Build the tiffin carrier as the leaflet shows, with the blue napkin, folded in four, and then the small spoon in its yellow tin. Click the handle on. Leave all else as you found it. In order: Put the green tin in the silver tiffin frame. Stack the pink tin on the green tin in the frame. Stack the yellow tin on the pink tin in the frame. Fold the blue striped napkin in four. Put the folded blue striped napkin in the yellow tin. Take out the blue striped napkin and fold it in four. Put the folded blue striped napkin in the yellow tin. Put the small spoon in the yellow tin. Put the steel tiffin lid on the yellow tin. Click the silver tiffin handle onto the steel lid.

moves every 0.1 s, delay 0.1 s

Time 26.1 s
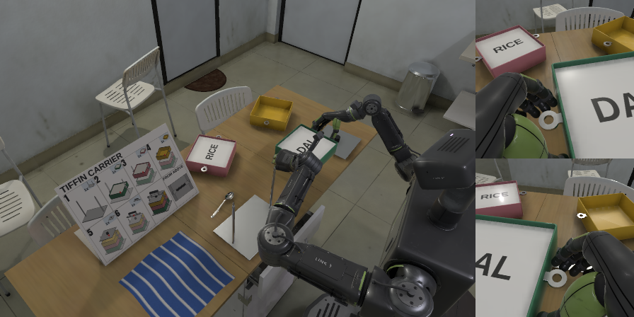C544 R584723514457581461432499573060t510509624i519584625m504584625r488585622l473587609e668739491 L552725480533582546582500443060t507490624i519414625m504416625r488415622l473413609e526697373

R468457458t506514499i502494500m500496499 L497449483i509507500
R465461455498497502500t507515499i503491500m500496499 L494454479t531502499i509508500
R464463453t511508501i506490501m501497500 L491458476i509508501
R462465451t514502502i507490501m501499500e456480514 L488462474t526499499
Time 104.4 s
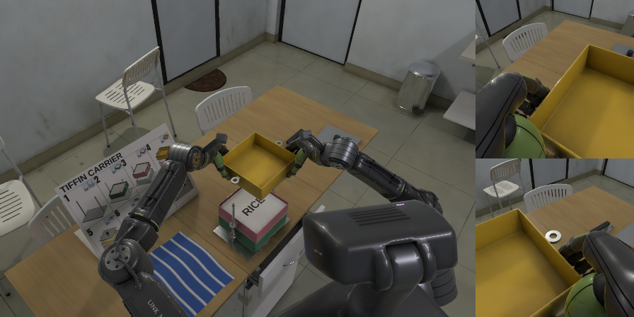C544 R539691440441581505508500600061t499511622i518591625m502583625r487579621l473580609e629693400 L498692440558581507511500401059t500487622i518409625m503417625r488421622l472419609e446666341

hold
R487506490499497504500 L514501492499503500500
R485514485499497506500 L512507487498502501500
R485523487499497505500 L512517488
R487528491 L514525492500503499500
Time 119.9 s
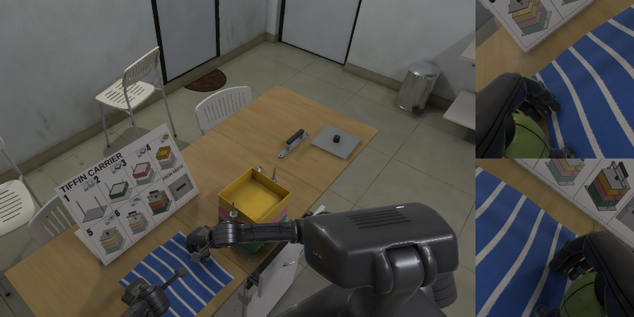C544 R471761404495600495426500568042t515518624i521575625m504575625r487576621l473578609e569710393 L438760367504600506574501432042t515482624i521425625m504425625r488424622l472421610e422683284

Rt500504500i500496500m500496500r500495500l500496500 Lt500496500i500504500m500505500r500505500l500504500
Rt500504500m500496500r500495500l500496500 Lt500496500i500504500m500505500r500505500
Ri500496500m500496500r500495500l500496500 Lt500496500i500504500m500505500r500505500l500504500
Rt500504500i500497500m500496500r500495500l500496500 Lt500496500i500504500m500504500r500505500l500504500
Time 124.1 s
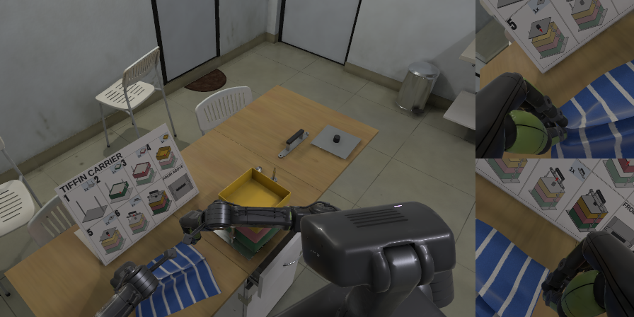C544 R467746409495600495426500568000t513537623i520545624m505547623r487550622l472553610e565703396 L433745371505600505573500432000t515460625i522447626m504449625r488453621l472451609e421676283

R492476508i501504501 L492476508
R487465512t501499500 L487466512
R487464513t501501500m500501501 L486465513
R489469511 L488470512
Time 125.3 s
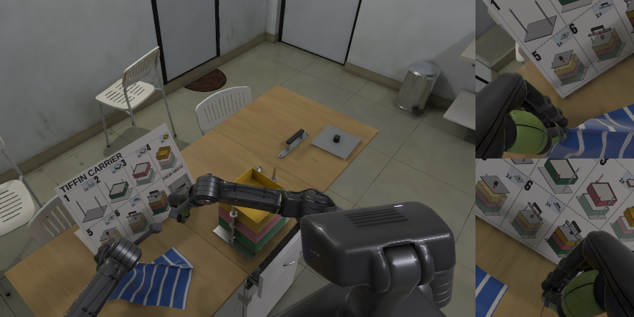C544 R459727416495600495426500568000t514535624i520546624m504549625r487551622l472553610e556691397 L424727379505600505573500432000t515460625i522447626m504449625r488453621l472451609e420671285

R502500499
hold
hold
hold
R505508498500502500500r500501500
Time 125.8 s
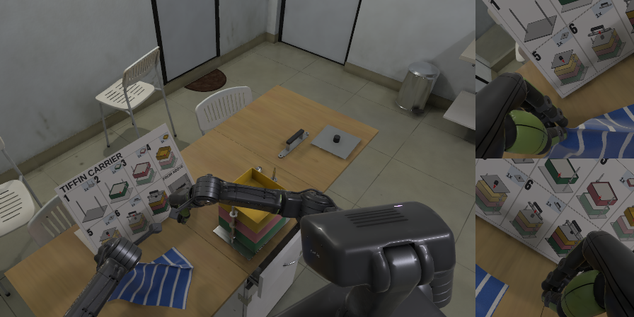C544 R459727416495600495426500568000t514535624i521546624m504549625r487551622l472553610e556692397 L425727379505600505573500432000t515460625i522447626m504449625r488453621l472451609e420671285

R509518495500504500500t501496500i501509502m500507501r500507501l499506501
R511525493500504500500t501487501i501521503m500517501r500514501l498514501
R511525492500505500500t501481500i502531501m500528501r500525501l500523500e510513498
R510525487500506500500t500484500i500525499m500521499r500520499
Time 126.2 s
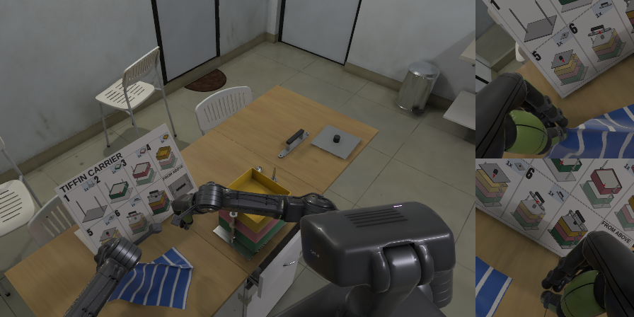C544 R462736414495600495430500571016t515528624i521558627m504560626r487560623l471562611e559697397 L424727379505600505573500432000t515460625i522447626m504449625r488453621l472451609e420671285

R508523482500507500500i499515498m500513499l501511499
R504518477500509500500r500506499l501507499
R500512473500510500500i500502500
R497508470500510500500e488507487
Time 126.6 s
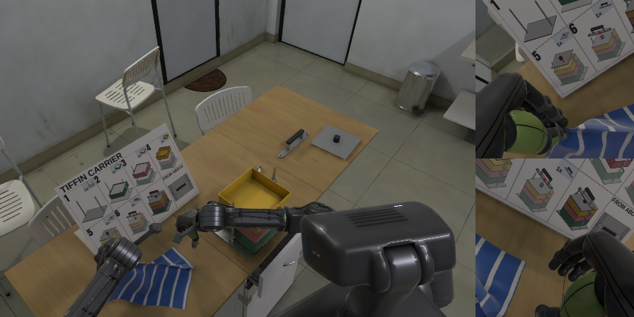C544 R464745406494600496439500579047t515515624i521578625m504578625r487578622l472579610e559703392 L425727379505600505573500432000t515460625i522447626m504449625r488453621l472451609e420671285

R496506470500509500500e486498492
R497504473500508500500e486493495
R498503478500507500500e487492496
R499501487500504500500e491495497
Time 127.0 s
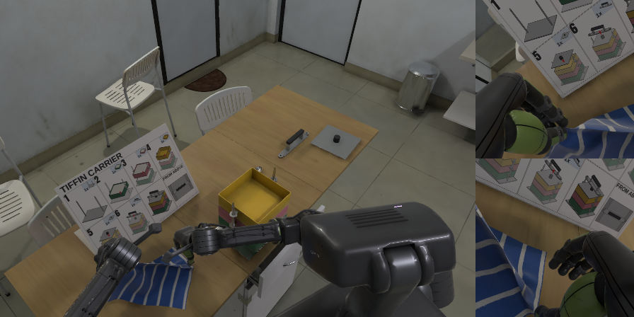C544 R463748394494600496450500587048t515515624i521578625m504578625r487579622l473581609e554702390 L424727379505600505573500432000t515460625i522447626m504449625r488453621l472451609e420671285

hold
hold
hold
R499505497500507500500t500503500i500499500r500497500l500497500e492497495
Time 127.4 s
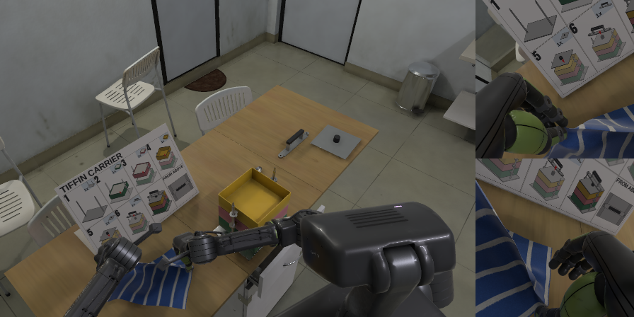C544 R462748392494600497452500588048t515515624i521578625m504578625r487579622l473581609e553702390 L425727379505600505573500432000t515460625i522447626m504449625r488453621l472451609e420671285

R497512495500513500500t501508500i500496500m500498500e485496490
R497518495500513500500t500503500i500499500m500499500e485501487
R498521497500510500500t500507500i500496500m500497500e489506486
R500521498500506501500t500498500i500499500e494508488
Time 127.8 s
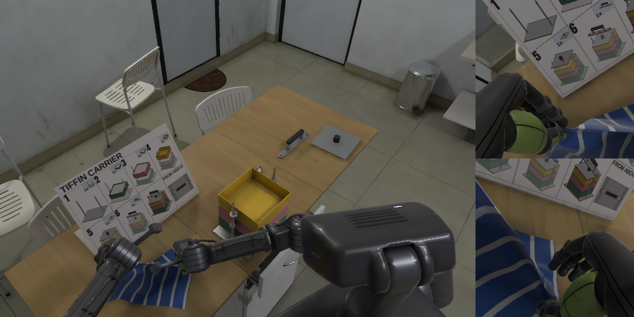C544 R461756390494600497468500595041t515520624i521576625m504577625r487576622l473578609e548702385 L424727378505600505573500432000t515460625i522447626m504449625r488453621l472451609e420671285

R501518499t500498500
R502510500
R501503500
hold
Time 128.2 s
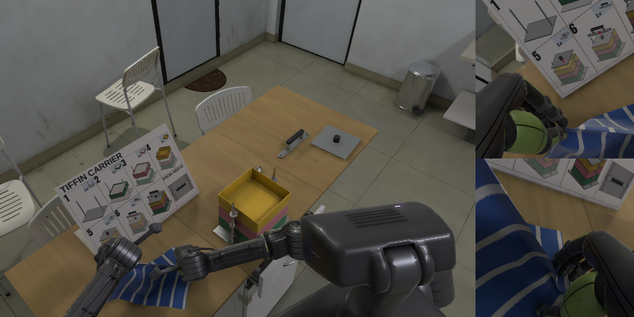C544 R461761390493600498470500595041t515519624i521575625m504575625r487576622l473578609e547704383 L425727379505600505573500432000t515460625i522447626m504449625r488453621l472451609e420671285

hold
Rm500501500
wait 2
R501500500
R501502500
R501503499
hold
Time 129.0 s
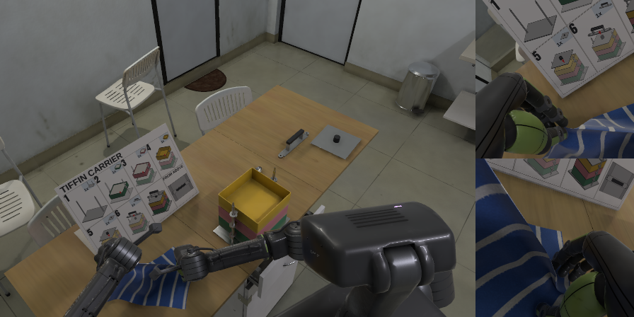C544 R460761390493600498470500595042t515518624i521575625m504575625r487576622l473578609e547704382 L425727379505600505573500432000t515460625i522447626m504449625r488453621l472451609e420671285

hold
Rt500504500i500495500m500496501r500495500l500495500
hold
R502502499i500495500r500495500
Rt500504500i500495500m500496500r500495500l500495500
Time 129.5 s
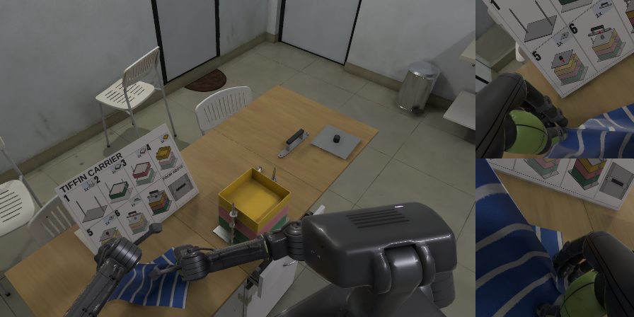C544 R460761390493600498470500595035t515521624i521571625m504572625r487572622l473574609e547704382 L424727379505600505573500432000t515460625i522447626m504449625r488453621l472451609e420671285

R502502499i500495500m500496500r500495500
Rt500504500i500495500m500496500r500495500l500495500
Rt500504500i500495500m500496501r500495500l500495500
Rt500504500i500495500m500496501r500495500l500495500
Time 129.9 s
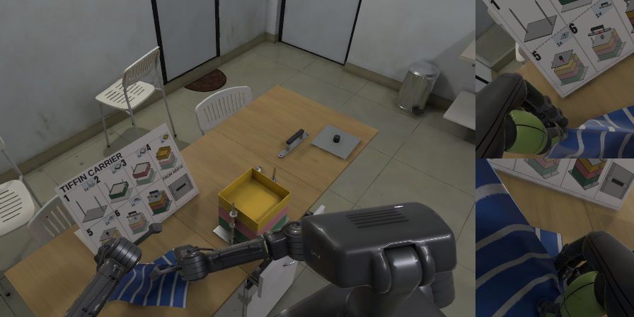C544 R460761390493600498469500595028t515523624i521565626m504568625r487566622l473569609e547704382 L425727379505600505573500432000t515460625i522447626m504449625r488453621l472451609e420671285

Rt500504500i500494500m500496501r500495500l500495500
Rt500505500i500494500m500496501r500495500l500495500
Rt500505500i500494500m500496501r500495500l500495500
Rt500505500i500494500m500496500r500495500l500495500
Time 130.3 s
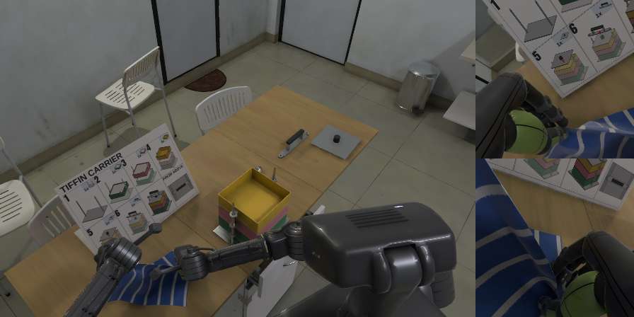C544 R460761390493600498469500595017t515528624i521558626m504562625r487560622l473562609e547704382 L425727379505600505573500432000t515460625i522447626m504449625r488453621l472451609e420671285

R502501499t500505500i500494500m500496500r500494500l500495500
Rt500505500i500494499m500496500r500494500l500495500
R502502500t500505500i500493499m500496501r500494500l500495500
Rt500506500i500494499m500496501r500494500l500495500
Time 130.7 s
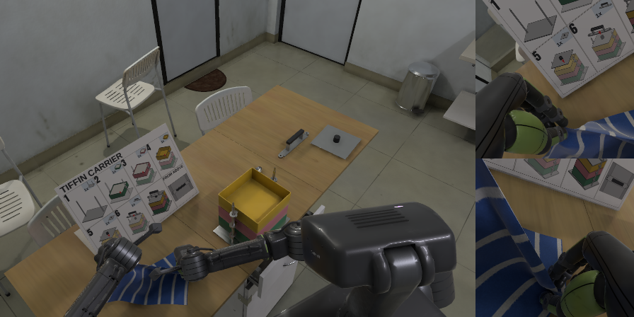C544 R460761390493600498469500595006t515533625i521551626m504556625r487553622l473556609e547704382 L425727379505600505573500432000t515460625i522447626m504449625r488453621l472451609e420671285

Rt500506500m500496500r500495500l500495500
Rt500507499m500495500l500495500
Rt500503499m500495500
Rm500495500
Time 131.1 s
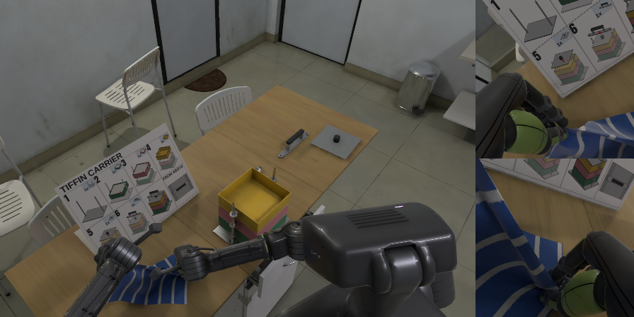C544 R460761390493600498469500595001t515535625i522549625m504551625r487548622l473550610e547704382 L425727379505600505573500432000t515460625i522447626m504449625r488453621l472451609e420671285

Rt500508498i499496498m500500499
R502502499t501516496i499493497m500499499
Rt501522493i498490496m500498498
Rt502524491i498489495m500496497
Ri498488495
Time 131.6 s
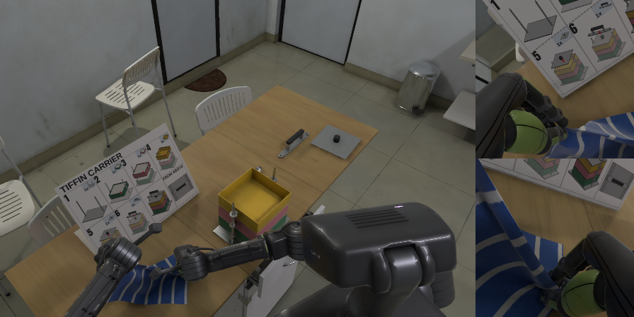C544 R460761390493600498469500595000t515535625i520550625m504550625r487547622l473549609e547704382 L425727379505600505573500432000t515460625i522447626m504449625r488453621l472451609e420671285

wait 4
Rm501496499
hold
R503499501
R505494503
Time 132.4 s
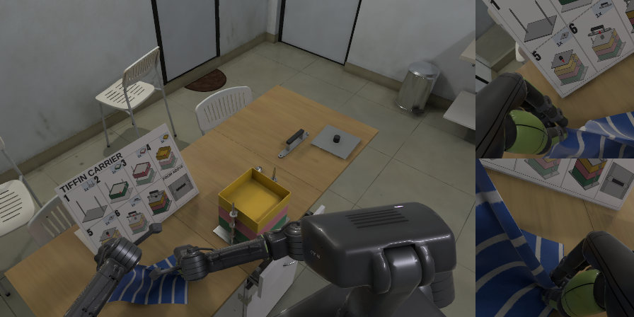C544 R460761390493600498469500595000t514536625i519550625m504550625r487547622l473549609e547704383 L425727379505600505573500432000t515460625i522448626m504449625r488453621l472451609e420671285

R506488505500499499500
R506484508500497500500 L502498500
R505483511500493500500
R503483516501488500500e510488517
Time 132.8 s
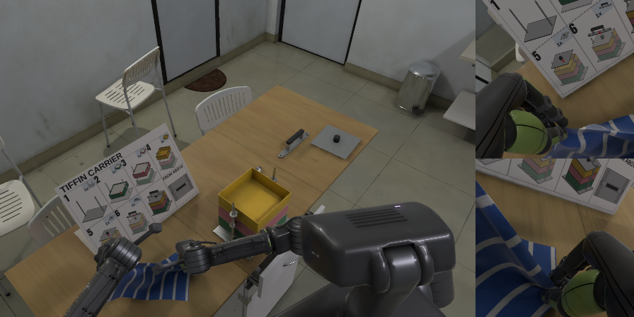C544 R463756394494600497465500594000t514536625i519550625m504551625r487547622l473549609e551702387 L425727379505600505573500432000t515460625i522448626m504449625r488453621l472451609e420671285

R500483520501484500500e509480521
R499483522500483500500e509477521 L501499500
R499481522500484500500e510480518
R498478522500485500500
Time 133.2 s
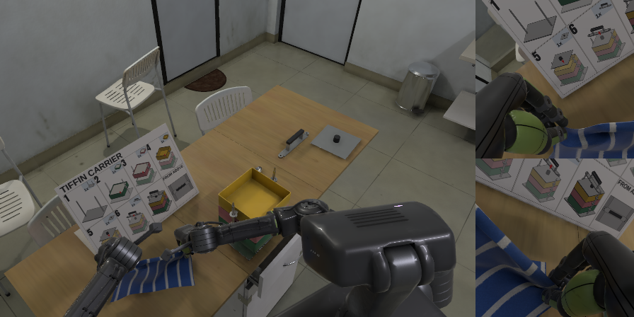C544 R462749403495600497444500583000t514536625i519550625m504551625r487547622l473549609e555694396 L425727379505600505573500432000t515460625i522448626m504449625r488453621l472451609e420671285

R497477521500486500500
R496474520500487500500
R496473519500490500500
R497471516500493500500
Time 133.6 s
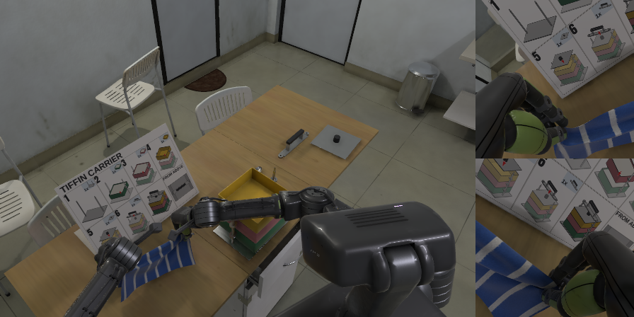C544 R460739412496600496429500571000t514536625i519550625m504551625r487547622l473549609e557687400 L425727379505600505573500432000t515460625i522447626m504449625r488453621l472451609e420671285

R499471512500496500500
R501474508
R501481506
R502490503
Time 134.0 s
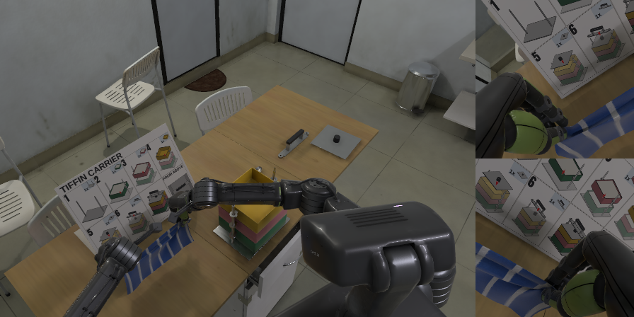C544 R459728415496600496427500568000t515536625i519551626m504550625r487547622l473549609e556682401 L425727379505600505573500432000t515460625i522448626m504449626r488453621l472451609e420671285

hold
hold
hold
hold
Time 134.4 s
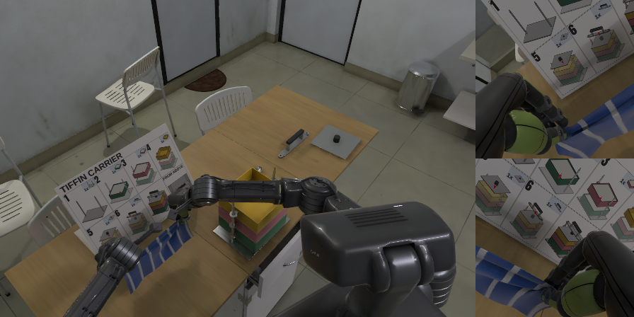C544 R459728416496600496427500568000t515536625i519551626m504550625r487547622l473549609e556682401 L425727379505600505573500432000t515460625i522448626m504449626r488453621l472451609e420671285

hold
hold
hold
hold
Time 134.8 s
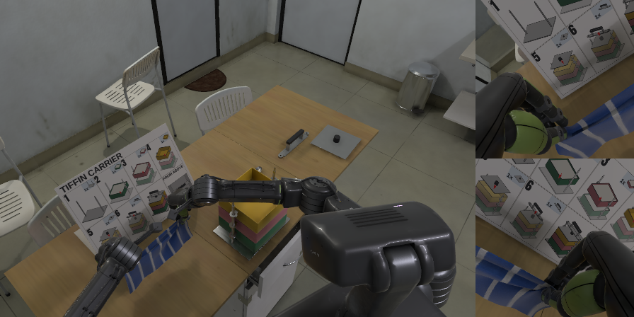C544 R459728416496600496427500568000t515536625i518551626m504550625r487547622l473549609e556682401 L425727379505600505573500432000t515460625i522448626m504449626r488453621l472451609e420671285

hold
hold
hold
hold
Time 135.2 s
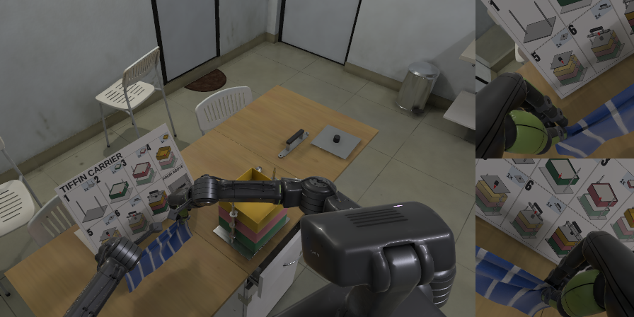C544 R459728416496600496427500568000t515536625i519551626m504550625r487547622l473549609e556682401 L425727379505600505573500432000t515460625i522448626m504449626r488453621l472451609e420671285

hold
R505510498 L504509496
R508519494e504509500 L508519493
R512525491e509512501 L511525490
R514526488e511515501 L514525488
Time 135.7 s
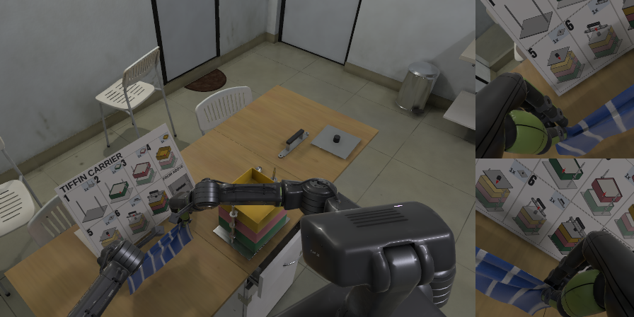C544 R460733414496600496427500568000t515536625i518551626m504550625r487547622l473549609e559685402 L427732378505600505573500432000t515460625i522448626m504449626r488453621l472451609e421673285

R517527484e514517501 L517526484
R520525482 L520525481
R521523481 L521523480e501506494
R522522481 L522522480
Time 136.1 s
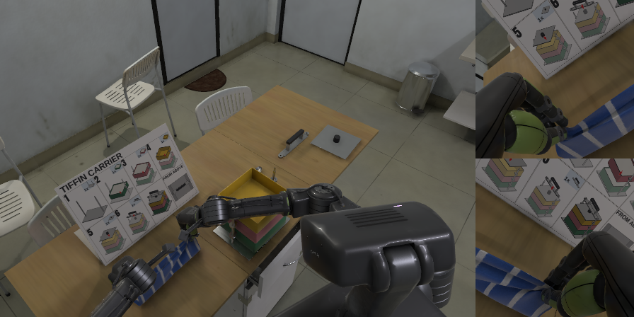C544 R467744407496600496427500568000t515536625i519551626m504550625r487547622l473549609e565692402 L434743371505600505573500432000t515460625i522448626m504449626r488453621l472451609e421677282

R523521480 L523520480
R523520480 L522519479
R521518482 L521517480
R519515483 L519515482
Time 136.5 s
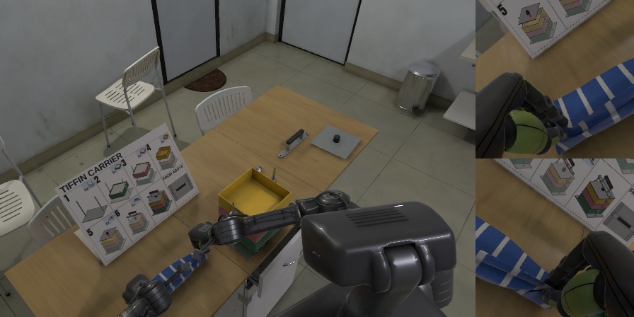C544 R477753399496600496427500568000t515536625i518551626m504550625r487547622l473549609e573698402 L443752362505600505573500432000t515460625i522448626m504449626r488453621l472451609e422681279

R519513483 L519513483
R519512484e511508499 L518512483
R517511485e511506500 L517511485
R514509488e509506499 L514509487
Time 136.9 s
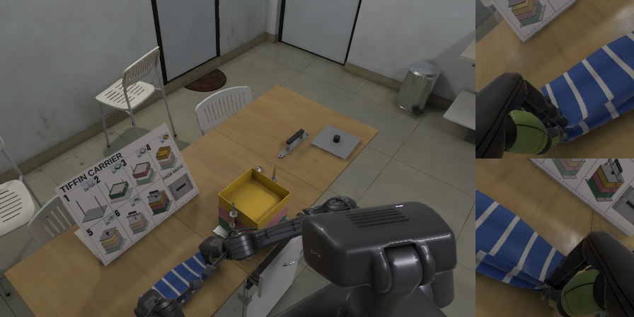C544 R484759392496600496427500568000t515536625i519551626m504550625r487547622l473549609e578702401 L451758355505600505573500432000t515460625i522448626m504449626r488453621l472451609e423685278

R509505493 L509505492
R504501498500500500500
hold
R501500500
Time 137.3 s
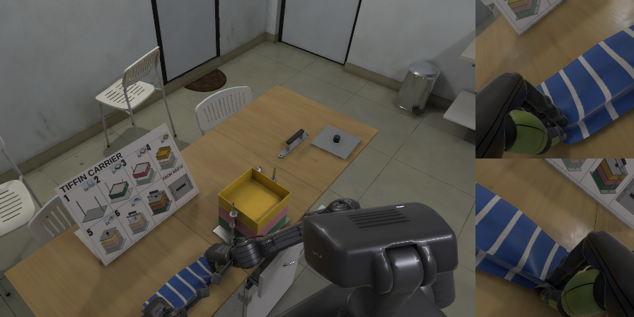C544 R487761389496600495427500568000t515536625i519551626m504550625r487547622l473549609e579703401 L454760353505600506573500432000t515460625i522448626m504449626r488453621l472451609e423685278

Rt502522492m500496498
R502500499t501512496i502495498m500504500r500508501l498506501 Lt501492497i499502499m499497500r499492502l498493502
R503500498t501494499i502514502m499517501r498521502l497520502 L502502497t500511500i499486501m499483501r499482502l497483502
R503500498t500480500i502523501m500521501r499528500l499528500 L503502497t500523499i499478500m500479500r499472501l500471500
R503499498t500476500i501526499m500525500r500519499l501522499 L503501497t500527500i499475499m500475500r500479500
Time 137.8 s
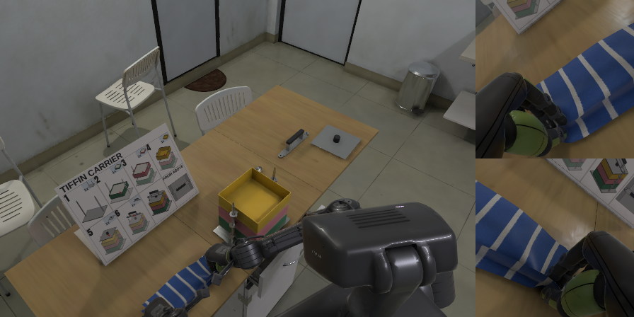C544 R488761389496600495427500568015t516532624i521560627m504563625r486565624l470566611e580704401 L454760352505600505573500432014t515468625i521439626m504438625r486436623l470435611e423686278

R503499498t499483500i501524497m500520499r502509498 L503500498t500519499i499478497m501479499r501490499
R502499498i500515497m500514499r502506499l501507499 L502500498t500507499i499484497m500483499r501493499l502494499
R502498498t500499500i500503499m500503500 L503500498t500501500i500495499m500489500
R503497498i500497501m500497501r500504500 L503498498i500502501
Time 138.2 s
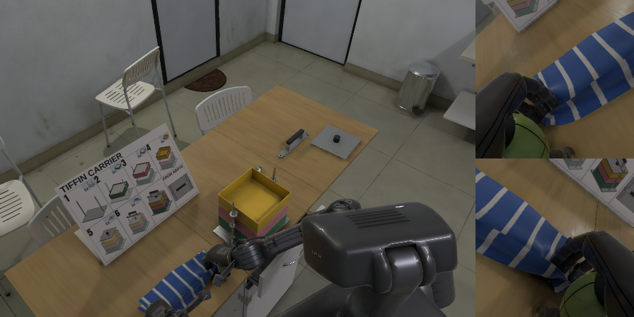C544 R488761388496600495427500568053t515515624i521583624m504583624r488577622l472580610e580704401 L455760352505600505573500432054t515485624i520416624m504417624r487422622l473419609e424686277

R503493497 L503494498i501506502
R503488497 L503488498m500500501
R502481498m500499500 L503481499m500505501e497490499
R502476499i500499500 L502475500i500501500m500507501
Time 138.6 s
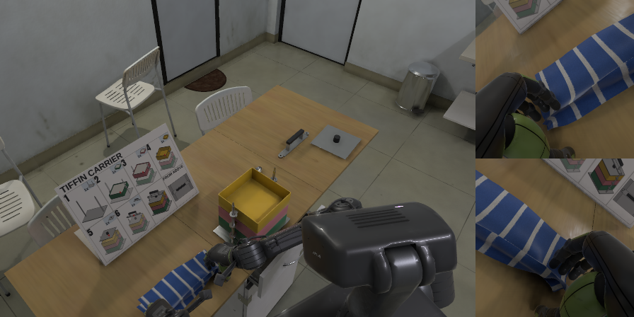C544 R489757387496600495427500568048t515515624i521579625m504579625r487579622l472581609e581702402 L456756351505600505573500432051t515485625i521422626m504416625r487421622l473419609e423684277

R501474500 L501474500
R501477499e498488506 L501477500m500503500
R501485500 L501485500
hold
